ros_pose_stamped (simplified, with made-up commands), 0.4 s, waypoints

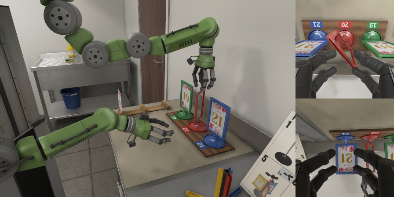R 474 164 120, 79 46 -41, -50 86 0, 33, tips 18 -24 146, 18 25 147, -18 24 147, -18 -24 146. L 613 408 243, 0 0 -100, -51 86 0, 31, tips 18 23 147, 18 -23 147, -18 -23 146, -18 23 146. Base. Camera 540 -463 541, -20 90 -40, 98 21 -2
right_pose: {position: {x: 0.4736, y: 0.1644, z: 0.1201}, orientation: {x: -0.219, y: 0.811, z: 0.141, w: 0.524}}
right_gripper: {position: 0.0326}
right_thumb: {thumb_x: 0.0184, thumb_y: -0.0241, thumb_z: 0.1465}
right_index: {index_x: 0.0184, index_y: 0.0245, index_z: 0.1467}
right_middle: {middle_x: -0.0184, middle_y: 0.0241, middle_z: 0.1466}
right_ring: {ring_x: -0.0184, ring_y: -0.0242, ring_z: 0.1462}
left_pose: {position: {x: 0.6132, y: 0.4079, z: 0.2433}, orientation: {x: 0.264, y: -0.964, z: -0.001, w: 0.001}}
left_gripper: {position: 0.0306}
left_thumb: {thumb_x: 0.0184, thumb_y: 0.0232, thumb_z: 0.1468}
left_index: {index_x: 0.0184, index_y: -0.0234, index_z: 0.1467}
left_middle: {middle_x: -0.0184, middle_y: -0.0234, middle_z: 0.1465}
left_ring: {ring_x: -0.0184, ring_y: 0.0229, ring_z: 0.1463}
base: {forward: 0.0000, left: 0.0000, turn_left: 0.000}

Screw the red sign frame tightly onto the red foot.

right_pose: {position: {x: 0.4737, y: 0.1645, z: 0.1200}, orientation: {x: -0.219, y: 0.811, z: 0.141, w: 0.524}}
right_gripper: {position: 0.0323}
right_thumb: {thumb_x: 0.0184, thumb_y: -0.0241, thumb_z: 0.1460}
right_index: {index_x: 0.0184, index_y: 0.0240, index_z: 0.1466}
right_middle: {middle_x: -0.0184, middle_y: 0.0242, middle_z: 0.1466}
right_ring: {ring_x: -0.0184, ring_y: -0.0236, ring_z: 0.1466}
left_pose: {position: {x: 0.6135, y: 0.4081, z: 0.2441}, orientation: {x: 0.665, y: -0.746, z: 0.001, w: 0.002}}
left_gripper: {position: 0.0310}
left_thumb: {thumb_x: 0.0184, thumb_y: 0.0236, thumb_z: 0.1465}
left_index: {index_x: 0.0184, index_y: -0.0236, index_z: 0.1468}
left_ring: {ring_x: -0.0184, ring_y: 0.0230, ring_z: 0.1463}
base: {forward: 0.0001, left: 0.0000, turn_left: 0.000}
